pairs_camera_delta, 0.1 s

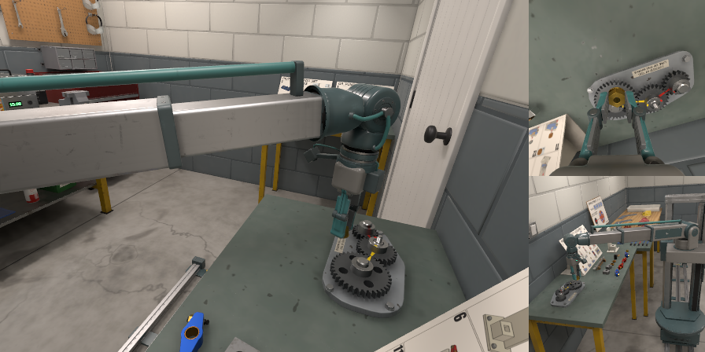R 154 96 538, -7 91 40, 65 -26 72, 25. Base. Camera 399, 7 -92 -39

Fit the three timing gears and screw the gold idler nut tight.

position x=+64 y=-2 z=+22 rotation rx=+1.1 ry=-15.8 rz=-6.8 grip=-12 | base forward=+0 left=+0 turn_left=+0.0
